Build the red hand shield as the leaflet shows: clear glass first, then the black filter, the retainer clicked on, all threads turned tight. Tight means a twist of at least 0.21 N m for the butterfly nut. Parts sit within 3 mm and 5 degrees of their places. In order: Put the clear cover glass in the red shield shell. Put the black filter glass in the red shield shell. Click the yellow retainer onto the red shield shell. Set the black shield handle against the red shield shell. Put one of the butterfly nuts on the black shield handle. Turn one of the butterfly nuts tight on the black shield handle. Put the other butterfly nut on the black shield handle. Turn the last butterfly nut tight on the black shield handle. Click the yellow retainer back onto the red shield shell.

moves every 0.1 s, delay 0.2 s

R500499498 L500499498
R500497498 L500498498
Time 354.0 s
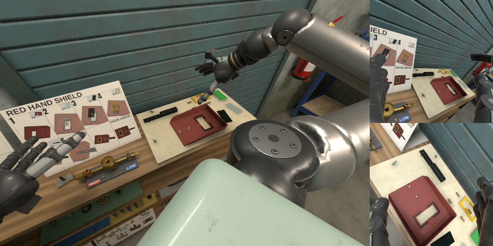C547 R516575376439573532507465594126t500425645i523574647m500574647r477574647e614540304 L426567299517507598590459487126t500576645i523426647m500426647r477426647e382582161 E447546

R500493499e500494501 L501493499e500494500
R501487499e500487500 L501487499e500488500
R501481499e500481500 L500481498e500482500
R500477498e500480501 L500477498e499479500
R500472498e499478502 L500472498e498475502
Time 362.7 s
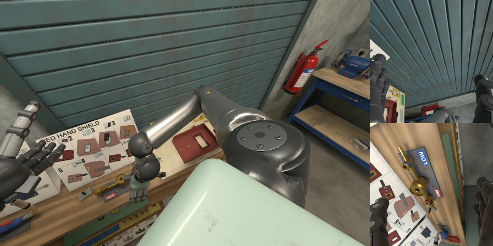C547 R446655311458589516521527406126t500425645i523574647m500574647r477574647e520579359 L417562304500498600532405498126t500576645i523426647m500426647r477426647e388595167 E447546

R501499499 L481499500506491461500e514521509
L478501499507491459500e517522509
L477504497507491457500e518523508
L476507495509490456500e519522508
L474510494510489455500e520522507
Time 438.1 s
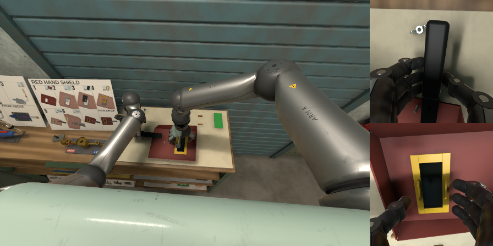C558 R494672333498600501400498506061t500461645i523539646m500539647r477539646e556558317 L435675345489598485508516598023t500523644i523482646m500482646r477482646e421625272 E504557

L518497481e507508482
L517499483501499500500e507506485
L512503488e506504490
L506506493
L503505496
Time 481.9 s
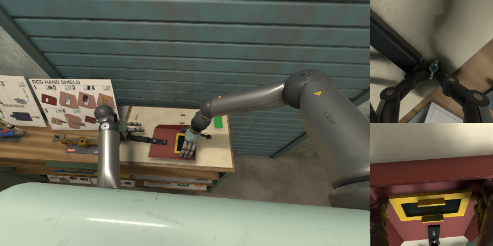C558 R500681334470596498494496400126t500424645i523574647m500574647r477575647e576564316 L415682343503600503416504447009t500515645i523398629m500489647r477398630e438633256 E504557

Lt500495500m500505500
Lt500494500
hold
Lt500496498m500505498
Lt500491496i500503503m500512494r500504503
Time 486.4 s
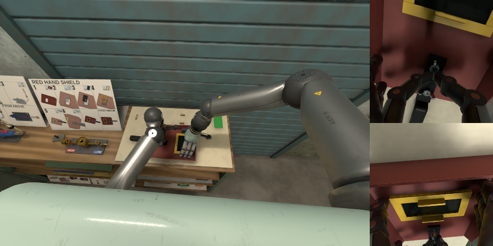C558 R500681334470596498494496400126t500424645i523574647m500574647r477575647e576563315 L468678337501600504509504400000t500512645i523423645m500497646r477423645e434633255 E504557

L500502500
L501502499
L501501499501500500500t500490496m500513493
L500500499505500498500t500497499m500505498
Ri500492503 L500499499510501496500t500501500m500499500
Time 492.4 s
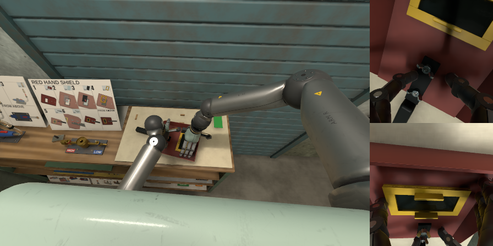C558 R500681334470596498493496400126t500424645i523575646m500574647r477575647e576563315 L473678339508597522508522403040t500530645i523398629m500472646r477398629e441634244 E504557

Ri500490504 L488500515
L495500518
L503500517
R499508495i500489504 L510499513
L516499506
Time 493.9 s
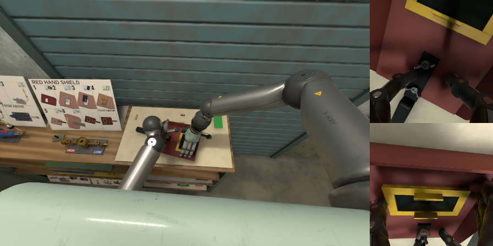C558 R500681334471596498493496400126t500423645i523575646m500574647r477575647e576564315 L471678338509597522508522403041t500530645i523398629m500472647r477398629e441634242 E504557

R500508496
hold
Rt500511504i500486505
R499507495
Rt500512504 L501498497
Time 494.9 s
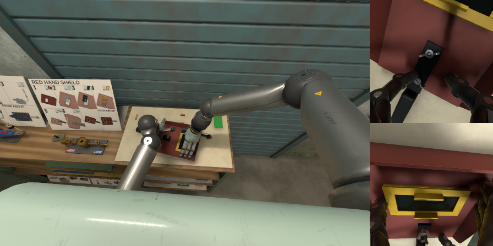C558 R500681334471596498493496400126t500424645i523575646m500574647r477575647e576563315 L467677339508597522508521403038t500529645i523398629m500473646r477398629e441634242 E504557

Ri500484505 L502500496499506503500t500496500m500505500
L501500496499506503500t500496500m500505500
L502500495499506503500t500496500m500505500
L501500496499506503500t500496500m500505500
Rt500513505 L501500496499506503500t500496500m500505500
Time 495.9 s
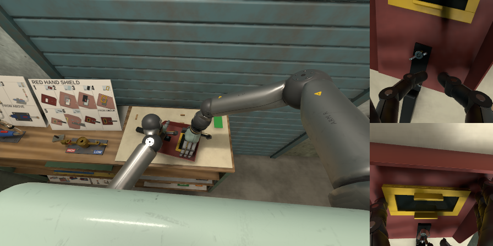C558 R500681334471596498493496400126t500424645i523575646m500574647r477575647e576564315 L469675336503598518488519402013t500518645i523398629m500487647r477398629e431633247 E504557

Ri500483505 Lt500496500m500505500
Lt500498500m500502500
Rt500514505 L500498500501499499500t500503500m500492500
L499495500501498498500t500507500m500488500
Ri500482505 L498494500501497497500t500510500m500486500
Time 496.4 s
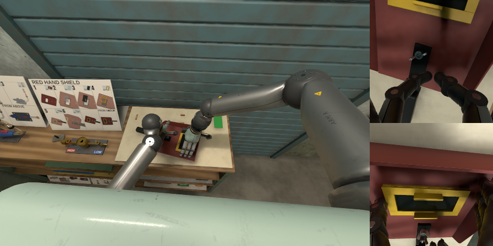C558 R500681334471596498493496400126t500424645i523575646m500574647r477575647e576564315 L469675336503598518488518402001t500513645i523398629m500494647r477398629e431633247 E504557

L497495500501497496500t500512500m500487500
L496497501501497496500t500511500m500488500
L496500501501497497500t500508500
L495502501500498497500
Rt500515505 L495502501500498497500
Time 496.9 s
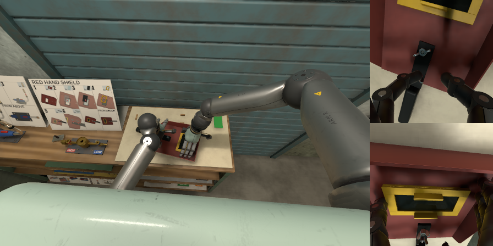C558 R500681334471596498493496400126t500424645i523574646m500574647r477575647e576564315 L468673337508598520494521402031t500525645i523398629m500477647r477398629e435634244 E504557

L497502500
L498501500501499500500
Ri500482506
hold
Ri500481506
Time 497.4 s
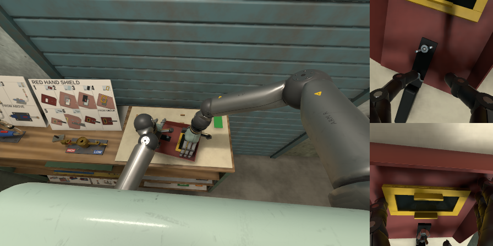C558 R500681334471596498493496400126t500424645i523575646m500574647r477575647e576564315 L466674337511597521498522402040t500529645i523398629m500472647r477398629e440634242 E504557

R499508495
R498508495500498501500
R495507494500496501500
R493507494500495500500
R491507494500493500500
R490507494500492501500
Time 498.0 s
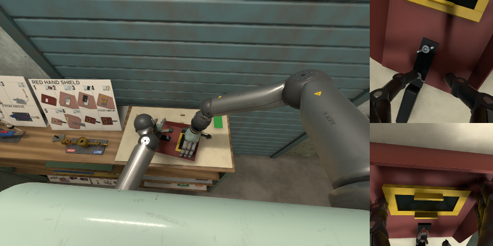C558 R499681334470595498495496400126t500424645i523575647m500574647r477575647e575564315 L466674337510597522498522402040t500529645i523398629m500472647r477398629e440634242 E504557

R489507494500493501500
R489507494500493501500
R490507495500493501500i500480506
R492507495500494501500
R494507495i500480505
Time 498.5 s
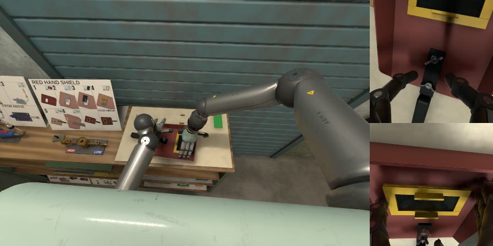C558 R496681333471596495506496400126t500425645i523575647m500574647r477575647e570563316 L466674337510597522498522402040t500529645i523398629m500472647r477398629e440634242 E504557

hold
Ri500479505
hold
hold
L505499505500490499500
R497507496 L510499511500481498500
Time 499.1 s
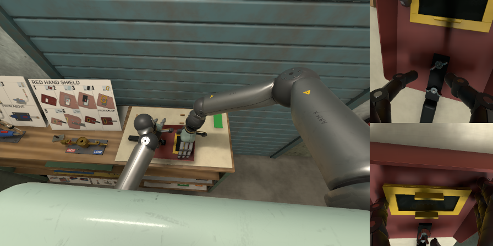C558 R494681333472596493510496401126t500425645i523574646m500574647r477575647e569563316 L466674337510597522498522402040t500529645i523398629m500472647r477398629e440634242 E504557

Rt500513504i500481506 L512500514500478498500
L511502513500479498500
L508507509501487499500
Rt500512504 L504512504
L501512500t500501501
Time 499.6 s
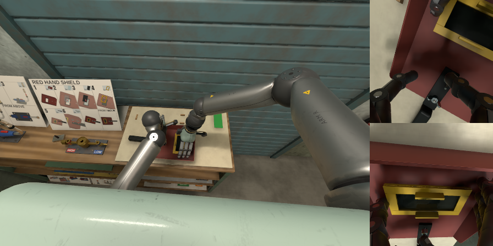C558 R494681333472596493510496401126t500426645i523574647m500574647r477575647e569563316 L471674343506597524530521407040t500529644i523398629m500472647r477398629e437633251 E504557

Ri500481505
Rt500511504 Lt500504502
Ri500482505 Lt500505502
L497502497
L495502490
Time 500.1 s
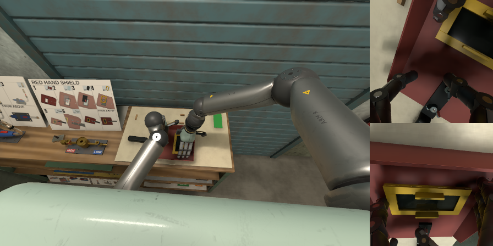C558 R494681333471596493511496401126t500425645i523573647m500574647r477575647e568563316 L472677344506597524531521408038t500527644i523398629m500472647r477398629e439633250 E504557

Rt500510504 L492502482t500505501
L486503481
Rt500509503 L480503486
Ri500483505 L477501496
Rt500508503 L478500505t500496500
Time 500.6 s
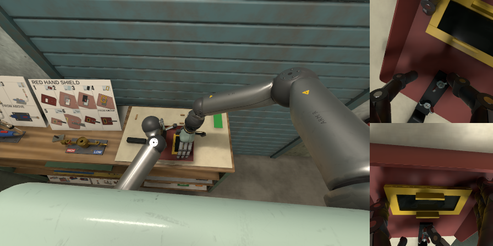C558 R493681333471595493512496401126t500426646i523573647m500574647r477575647e568563316 L469677338506597524532521408045t500535646i523398629m500472647r477398629e437634246 E504557

Rt500508503 L483499513t500493499
L490499518t500491499
Ri500484505 L500498519t500489498
Rt500508503 L507498519t500486498
R500508494t500509503i500485504 L514498514t500483497
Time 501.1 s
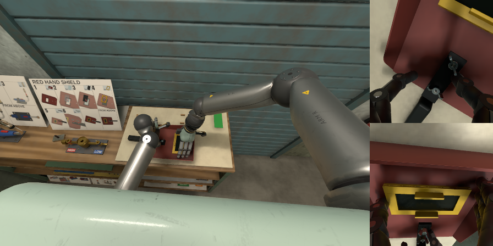C558 R494681333471596493510496401126t500425645i523572647m500574647r477575647e569563316 L461678342506597524531521407050t500540646i523398629m500472647r477398629e440634245 E504557

Ri500486504 L519498508t500482497
L521498499502499500500t500482497
Rt500515506 L520497492t500483497
Rt500517507i500484505 L515496486t500487497
R497507492t500518507 L505497483
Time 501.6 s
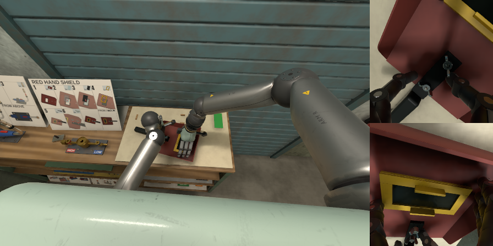C558 R495681333472596493508495400126t500419642i523575646m500574647r477574647e569563316 L469678344505597524530521407040t500530645i523398629m500472647r477398629e441633249 E504557

Rt500518507 L494499483
R499508494t500518507 L486500486t500504501
Rt500519507 L482500494t500509502
Rt500519507i500481506 L481500501t500510502
Rt500520507 L484500509
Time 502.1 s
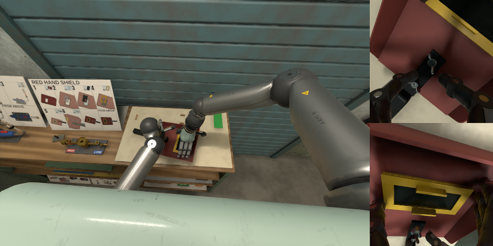C558 R494681333471596493510496401126t500421643i523576646m500574647r477574647e568564316 L467677337505597525531522408031t500521643i523398629m500472647r477398629e436634244 E504557

R500508493i500480506 L488500514
Rt500521507 L496499517
Ri500479506 L504500517m500495501
Rt500522507 L512499513
Ri500478506 L517499506
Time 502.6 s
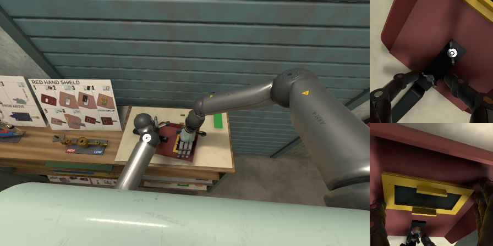C558 R494681333471596493510496401126t500422644i523577646m500574647r477574647e568564316 L461678344505597525531522408038t500529645i523398629m500473646r477398629e440634245 E504557

Rt500522507i500477507 L519499498
Rt500523507 L520500491
Ri500476507 L516500485
Ri500476507 L513500481t500506501
R497508494i500476507 L506499481t500509502
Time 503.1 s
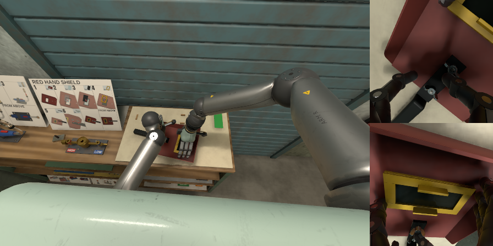C558 R495681333472596494509496401126t500424645i523576646m500574647r477574647e570563316 L469678345505597525531522408035t500524643i523398629m500472646r477398629e441633250 E504557

R497507494t500520506 L496501483t500513503
R498507494499498501500i500475507 L486501491t500510502
L480500498t500503501
Ri500476506 L481499505t500498500
Rt500519506 L485499511
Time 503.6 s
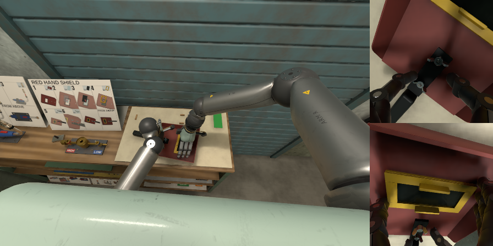C558 R494681333471596493510496401126t500426645i523574647m500574647r477574647e568563316 L466678338505597525531522408043t500533645i523398629m500472646r477398629e436634243 E504557

L494499516
L501500517
Rt500518505i500478505 L509499514
Rt500517505 L515499509
L517500500
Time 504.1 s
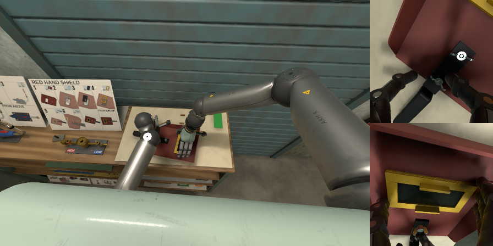C558 R494681333472596493510496401126t500426646i523573647m500574647r477574647e568563316 L462678345505597525531522408041t500530645i523398629m500472646r477398629e441634246 E504557

Rt500516505 L516500493
L510499493
R497507494t500515505i500479506 L507499496
hold
Rt500514504i500480505 Lt500506501
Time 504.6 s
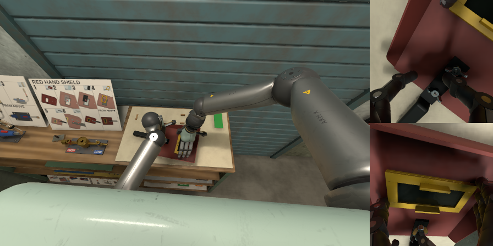C558 R495681333472596493510496401126t500426646i523572647m500574647r477574647e569563316 L468678345505597525531523408037t500526644i523398629m500472646r477398629e441634249 E504557

Ri500481505 Lt500501501m500501500
Rt500513504 L503498499t500500501m500505500
L501498500t500499501
Rt500513504i500482505 L500495501m500501500
R498507494t500512504 L499492500t500496499i500501501m500505499r500501501
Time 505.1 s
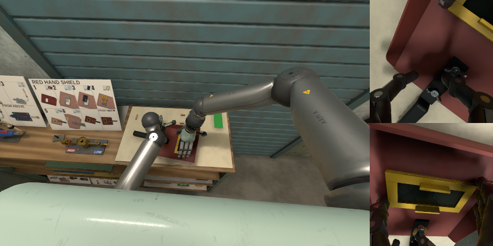C558 R494681333472596493510496401126t500426646i523572647m500574647r477574647e569563316 L468678345505597525530522407033t500525645i523398629m500474646r477398629e440634249 E504557

L499489500t500501500i500500499m500502500r500499500
Ri500483505 L500488498t500501500
Rt500511504 L502492486i500499499
Ri500484505 L503500472
L502503477
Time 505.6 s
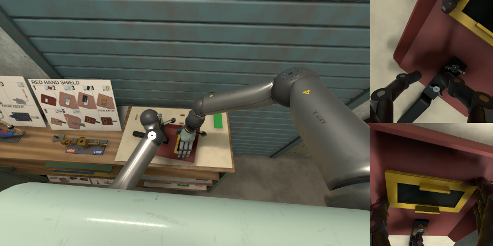C558 R494681333472596493510496401126t500426646i523572647m500574647r477574647e568563316 L468673344505597525531522408029t500524645i523398629m500477646r477398629e437633250 E504557

Rt500510504 L501501491
Rt500510503i500485504
Ri500486504 L500500500
Rt500510503 Lt500499500m500501500
R498505495500501501500i500487504 Lt500495500m500504500
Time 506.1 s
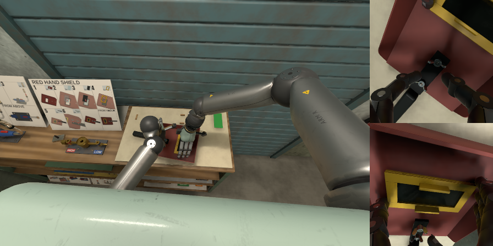C558 R494681333472596493511495401126t500425645i523572648m500574647r477574647e568563316 L469674337505597525531522408029t500524645i523397629m500477646r477399630e432633246 E504557

R498502495500503501500 L500499499500501500500m500504500
R499497495500504501500t500509503i500488503 L501499500499510501500t500495500m500504500e505500504
R500492496501506501500i500489503 L501499501499520503500t500495500m500504500
R505492496501510501500i500492502 L502499501499525504500t500495500m500504500
R512496496500514501500t500504502i500497501 L503499500498525504500t500495500m500504500
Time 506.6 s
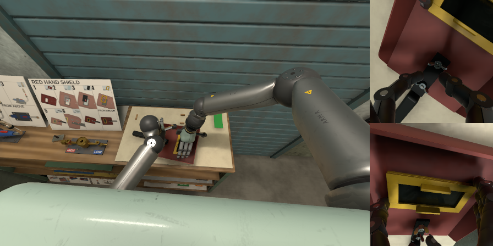C558 R494680332471596494506495400126t500428646i523566649m500574647r477574647e570563316 L470674337507597524521522405020t500519645i523397629m500482646r477399630e433633246 E504557

R516501496500515501500t500501501i500500499 L503498500499525503500t500495500m500504500
R515505496501513501500t500495499i500509498 L503498501499525503500t500495500m500504500
R509510497500508500500t500493498i500511497 L502499501499526503500t500495500m500505500
R503513499500503500500t500493497i500509497 L502499502500526502500t500495500m500505500
R500511499i500504498 L501499501500526501500t500495500m500505500
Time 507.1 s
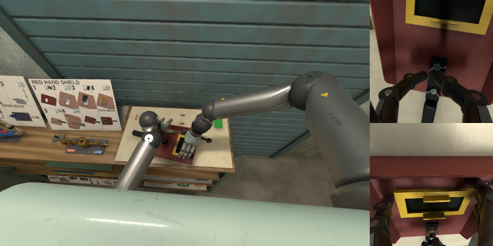C558 R500680331469595501484496401126t500430647i523568649m500574647r477574647e579564314 L470673338510598518474520406008t500513645i523397629m500487646r477399630e439634245 E504557

Rt500497498 L502499501500526502500t500495500m500505500
R502509498 L502499503500526502500m500505500
L502499503500525501500t500495498i500501501m500509497r500499499
Ri500498501 L502499502500525500500t500490495i500506505m500516492r500504503
Rm500498501 L502498502501526500500t500496498m500506497r500508507
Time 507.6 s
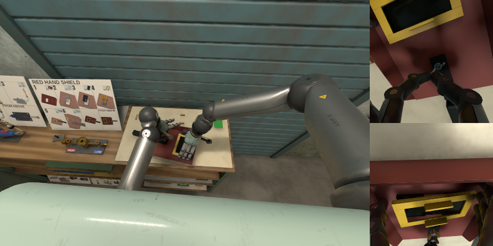C558 R500681331469595502483496402126t500424644i523576645m500575646r477574647e580566314 L472673339514598512432518429000t500508645i523397629m500493647r477399630e446634247 E504557

Rm500497501 L502498502501526500500i500506505r500506504
Ri500497502 L502499501501524500500t500496499i500506505m500505498r500501501
L501499501501515500500t500497499i500506505m500505498r500499499
Ri500496502 L501499500500506500500i500504503r500502501
Rt500500501m500499500 L500499500500501500500i500501500r500500499
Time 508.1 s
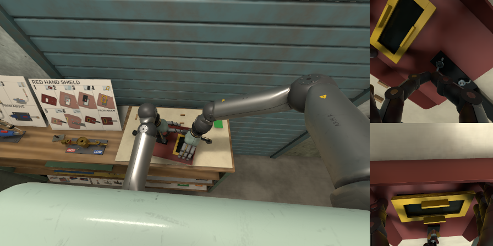C558 R500681331469595502483496402126t500424644i523576646m500574647r477574647e580566314 L473673340518598506407519467000t500507645i523405636m500493647r477406636e454633249 E504557

Ri500495502m500499500 Li500498498
Ri500495502m500501500 Li500500499
Ri500495502m500501500 Li500502501m500504498
Ri500494502 Lt500498498
R502508499t500500499
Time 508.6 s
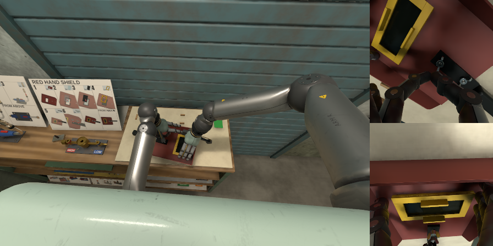C558 R500681331469595501483496402126t500424645i523576646m500574647r477574647e580566314 L473672340518598506407519469000t500507645i523409638m500493647r477410639e455633249 E504557

hold
Rt500501499i500493503
hold
Ri500492503
R502507498
Ri500491504
Rt500502501i500491504
Rt500502502i500490504
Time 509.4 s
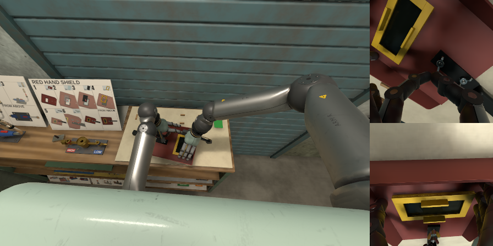C558 R500681331469595501483496402126t500423644i523576646m500574647r477574647e580566314 L473672340518598506407519469000t500508644i523409638m500493646r477410639e455633249 E504557

hold
Rt500503502 L500502497500501500500
Ri500490503 L499505494500503500500
L498507492500504500500
L498507492500504500500
Rt500504502i500489504 L499507494500503500500
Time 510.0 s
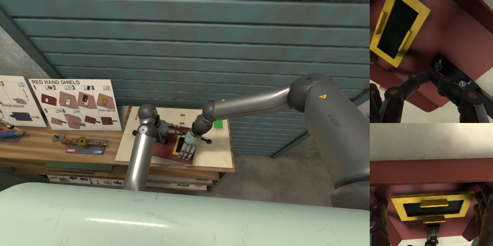C558 R500681331469595501483496402126t500423645i523575646m500574647r477574647e580566314 L472674339518598505406519472000t500508644i523409638m500493646r477410639e455633248 E504557

L499506497t500498499m500503498
L500506499
Ri500488504 L500505499
L501506499t500495498i500499500m500508496r500494496
R502508499t500504501 L501506500t500486493i500500501m500523487
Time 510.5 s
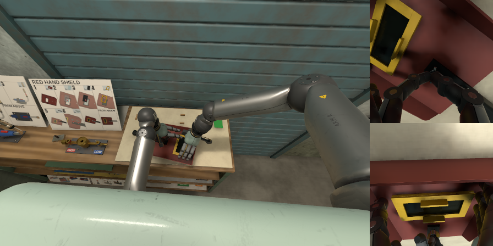C558 R500681331469595501483496402126t500424645i523575646m500574647r477574647e580566314 L472677337518598505405519475000t500507644i523409638m500493646r477410639e455633246 E504557

Rt500505501i500488504 L501506500t500490495i500507504m500519490r500501500
L502506500t500497499i500507504m500508497r500507504
Ri500487505 Lt500502501i500505503m500502500r500504503
Li500503501m500501500r500497498
Rt500506503i500486505 Li500499499m500502499r500492494
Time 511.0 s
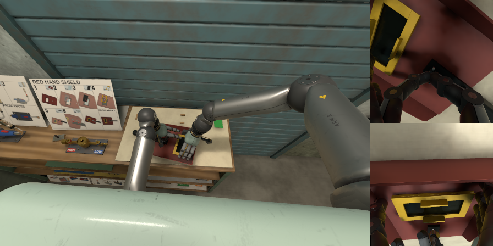C558 R500681332469595501483496402126t500423644i523575646m500574647r477574647e580566314 L472677337518598505405519475000t500506642i523415642m500493646r477414642e455633246 E504557

L501505499500497500500t500492496i500496498m500516491r500492494
L501505499500489500500t500483490i500497498m500529480r500494496
Rt500506503i500485505 L502504499500483500500t500481487i500505502m500532476r500498499
Rt500507503 L502503499500482499500t500487492i500507504m500524485r500503502
L502503499500482499500t500514503i500483488m500493503r500489490
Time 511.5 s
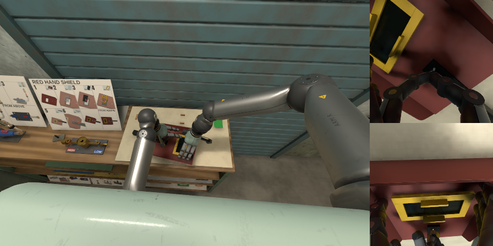C558 R500681332469595501483496402126t500423644i523575646m500574647r477574647e580566314 L471677337517598507408518465000t500505641i523413641m500494645r477409639e454633245 E504557

Ri500484505 L502503499500481500500t500513504m500496503
L501503499499481500500t500512504m500498503r500488490
L500503498499481500500t500511504m500501501
L500503497500482500500t500507503m500504498r500498499
Rt500507503i500483505 L499504497500482500500t500496498i500504503m500520488r500503503
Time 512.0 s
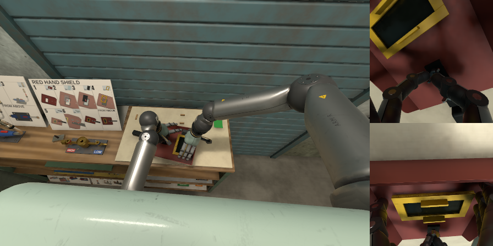C558 R500681331469595501483496402126t500424645i523575646m500574647r477574647e579566314 L472677337515598512425519437001t500509641i523399630m500491648r477399630e450634243 E504557

L500504497499482500500t500486493i500506505m500532478r500506505
R502507499t500508503 L500503498499483500500t500483491i500506505m500533475r500506505
Ri500482505 L500503498500484500500i500506505r500506505
R502508499 L500503498500484500500i500506505m500532477r500506505
L499503498499483500500i500507505r500507505
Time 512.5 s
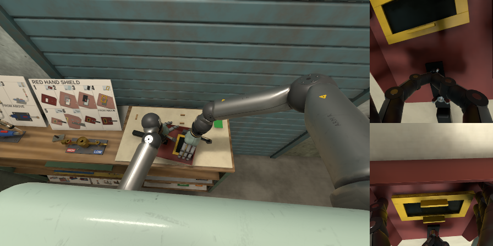C558 R500681331469595501483496402126t500424645i523575646m500574647r477574647e580566314 L472677337510598516449519416000t500507640i523404634m500496644r477403634e443634244 E504557

L499503498499483500500i500507504r500507505
Ri500482505 L499503498500487500500t500484492i500504503
L499503498500493500500i500505503r500505503
Li500505503r500503501
Rt500509503i500481506 Li500502501r500502501
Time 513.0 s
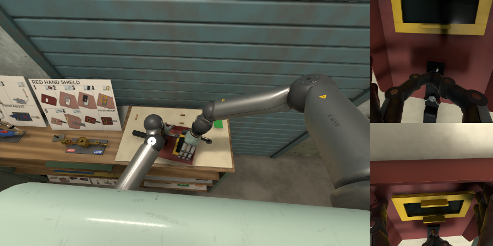C558 R500681331469595501483496402126t500424645i523575646m500574647r477574647e580566314 L472677337506598519472520406000t500507640i523411640m500496644r477411640e437634246 E504557

Li500502501r500503502
L499503499499505501500r500505503
Ri500480506 L499503499499516501500i500502501r500503502
L499503498499524500500r500501500
L500503498499528500500t500484492i500502501m500533477
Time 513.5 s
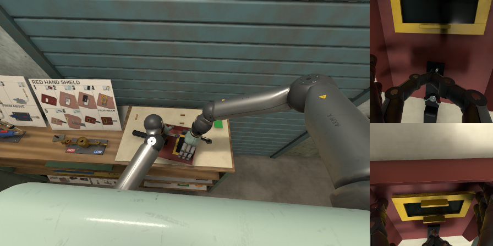C558 R500681332469595501483496402126t500424645i523575646m500574647r477574647e580566314 L472677337506598518468519407000t500507640i523416643m500496644r477417643e437634246 E504557

L500503498499529500500
Ri500479506 L501503499499530500500r500502501
L501503499499530500500i500501500m500533476r500503501
Rt500510504 L501503499500530500500e515498505
L500503499500529500500i500502500r500503501
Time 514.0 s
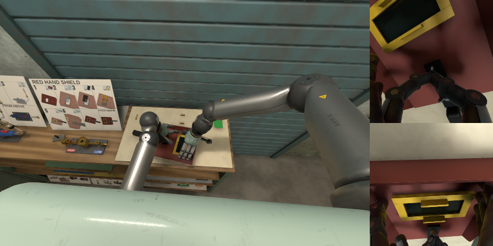C558 R500681332469595501483496402126t500424644i523575646m500574647r477574647e580566314 L472677337514598512426519436000t500507640i523418644m500496644r477418643e448634243 E504557

Ri500478507 L500503499499528500500i500503501r500502501
L500503499499526500500i500503501
L501503499500523500500
Ri500478506 L501503499500521500500
L501503499499520500500e501500508
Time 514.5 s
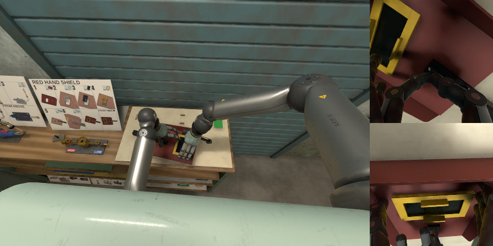C558 R500681331469595501483496402126t500424645i523575647m500574647r477574647e580566314 L472678337519598504404519480000t500507640i523422645m500496644r477422645e455633246 E504557

L501503499499520500500
Ri500478506 L500503499500520500500e498500508
R502507499i500478506 L501503499500520500500
Rt500511504 L501503499499520500500
L501503499499520500500
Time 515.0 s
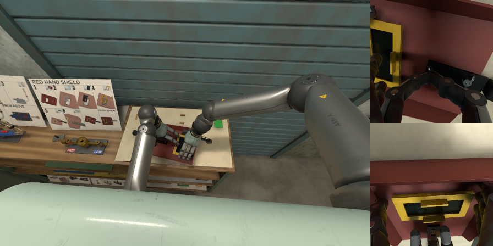C558 R500681331469595501483495402126t500424645i523574647m500574647r477574647e580566314 L472677337519598497403519516000t500507640i523422645m500496644r477422645e456632250 E504557

L501503499500520500500
Ri500478505 L501503499500519500500e497499507
L501503499499519500500
L501503499499520500500
L501503499500520500500
